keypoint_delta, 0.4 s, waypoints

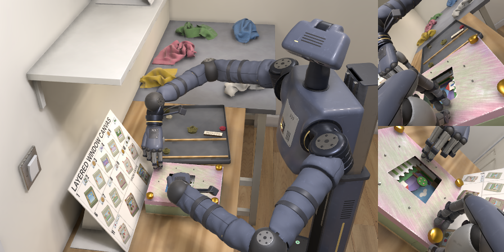R -131 1079 1274, 0 100 0, -5 0 -100, 32, tips 15 23 124, 24 70 126, 7 70 125, -10 40 66, -22 39 59. L -35 1080 1097, -2 96 27, 2 27 -96, 3, tips 15 -38 123, 23 -57 126, 6 -56 126, -10 -40 67, -22 -39 60. Base. Camera 1165, -1 59 81, 100 2 0

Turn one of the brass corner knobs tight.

R498502499468500483532500513t499499500i500500500m500501500r500500500l501499501 L500514500504507476503496518t499523505i500500500m500499500r500500500l500500500 B500500500
